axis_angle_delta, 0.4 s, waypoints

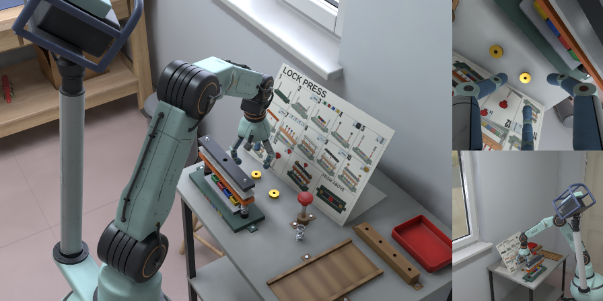R 442 170 891, 1 0 -100, -17 99 0, 75, tips 0 -46 147, 39 23 146, -39 22 146. Base. Camera -353 -783 1990, 45 61 -65, 81 -59 0

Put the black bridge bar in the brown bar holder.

position: -4.2 -0.4 6.7; rotation: 0.01 0.01 -1.00 46.7; gripper: 7.6; thumb: 0.0 0.0 0.0; index: 0.1 0.1 0.0; middle: -0.1 0.1 0.0
